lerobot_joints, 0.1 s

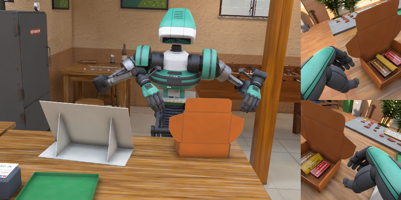R joints 54 49 -44 122 60 -63 46, 486 -51 1000, -2 44 -90, 94 32 14, 30, tips 15 25 124, 21 70 125, 4 70 125, -13 70 121, -28 72 109. L joints -21 52 47 125 85 -71 13, 408 366 1000, 11 -42 -90, -99 2 -13, 31, tips 15 -24 124, 21 -69 126, 4 -70 125, -13 -71 122, -28 -73 110. Torso joints 246. Base. Camera 2078 49 1461, -96 -9 -26, -11 99 4
{"right_j1.pos": 53.9, "right_j2.pos": 49.0, "right_j3.pos": -43.8, "right_j4.pos": 121.9, "right_j5.pos": 60.1, "right_j6.pos": -63.0, "right_j7.pos": 46.4, "right_grip.pos": 31, "right_thumb_x.pos": 14.7, "right_thumb_y.pos": 24.5, "right_thumb_z.pos": 124.0, "right_index_x.pos": 20.6, "right_index_y.pos": 69.5, "right_index_z.pos": 125.4, "right_middle_x.pos": 4.2, "right_middle_y.pos": 69.6, "right_middle_z.pos": 125.0, "right_ring_x.pos": -12.8, "right_ring_y.pos": 69.9, "right_ring_z.pos": 121.4, "right_little_x.pos": -27.6, "right_little_y.pos": 72.2, "right_little_z.pos": 109.2, "left_j1.pos": -20.6, "left_j2.pos": 52.1, "left_j3.pos": 46.9, "left_j4.pos": 125.1, "left_j5.pos": 84.8, "left_j6.pos": -70.6, "left_j7.pos": 12.9, "left_grip.pos": 32, "left_thumb_x.pos": 15.0, "left_thumb_y.pos": -23.6, "left_thumb_z.pos": 124.5, "left_index_x.pos": 21.2, "left_index_y.pos": -69.3, "left_index_z.pos": 125.5, "left_middle_x.pos": 3.7, "left_middle_y.pos": -70.0, "left_middle_z.pos": 125.4, "left_ring_x.pos": -12.6, "left_ring_y.pos": -70.6, "left_ring_z.pos": 121.7, "left_little_x.pos": -27.8, "left_little_y.pos": -72.6, "left_little_z.pos": 109.5, "t1.pos": 246.1, "forward.pos": 0.0, "left.pos": 0.0, "turn_left.pos": 0.0}

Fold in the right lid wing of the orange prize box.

{"right_j1.pos": 53.7, "right_j2.pos": 48.0, "right_j3.pos": -40.3, "right_j4.pos": 124.0, "right_j5.pos": 59.9, "right_j6.pos": -66.2, "right_j7.pos": 46.7, "right_grip.pos": 31, "right_thumb_x.pos": 14.3, "right_thumb_y.pos": 24.3, "right_thumb_z.pos": 124.1, "right_index_x.pos": 20.6, "right_index_y.pos": 69.7, "right_index_z.pos": 125.4, "right_middle_x.pos": 4.2, "right_middle_y.pos": 69.6, "right_middle_z.pos": 125.0, "right_ring_x.pos": -12.7, "right_ring_y.pos": 70.5, "right_ring_z.pos": 121.2, "right_little_x.pos": -27.4, "right_little_y.pos": 72.2, "right_little_z.pos": 109.2, "left_j1.pos": -16.1, "left_j2.pos": 49.9, "left_j3.pos": 48.0, "left_j4.pos": 126.3, "left_j5.pos": 84.4, "left_j6.pos": -74.9, "left_j7.pos": 13.2, "left_grip.pos": 32, "left_thumb_x.pos": 14.9, "left_thumb_y.pos": -23.0, "left_thumb_z.pos": 124.4, "left_index_x.pos": 21.3, "left_index_y.pos": -69.3, "left_index_z.pos": 125.6, "left_middle_x.pos": 3.6, "left_middle_y.pos": -70.6, "left_middle_z.pos": 125.4, "left_ring_x.pos": -12.6, "left_ring_y.pos": -69.9, "left_ring_z.pos": 121.7, "left_little_x.pos": -27.9, "left_little_y.pos": -72.4, "left_little_z.pos": 109.5, "t1.pos": 221.5, "forward.pos": -0.1, "left.pos": -0.1, "turn_left.pos": 0.0}
